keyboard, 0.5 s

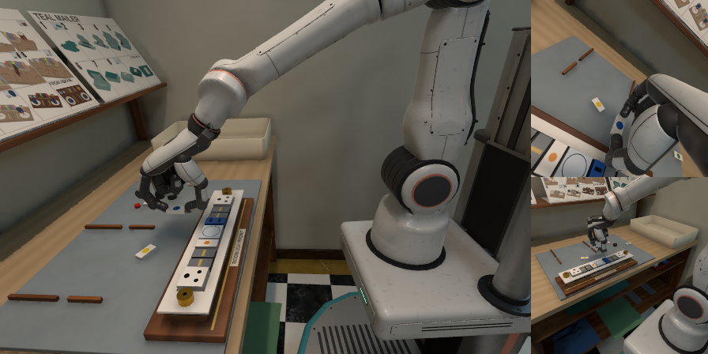R -215 336 527, -1 100 1, -100 -1 10, 21, tips 24 38 155, 24 97 156, 9 64 92, -14 60 82, -31 59 74. Base. Camera 429, -3 45 89, 100 6 0

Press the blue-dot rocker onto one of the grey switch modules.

> d64 f2 s88 q1 x15
